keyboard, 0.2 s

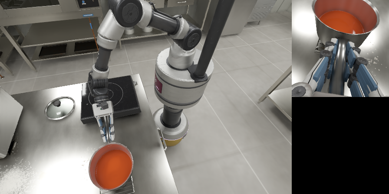R -174 640 292, 19 61 -77, -97 0 -24, 20. Camera 1604, 0 77 63, 100 0 0

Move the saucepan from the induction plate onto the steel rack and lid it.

> d1 f2 s1 x20
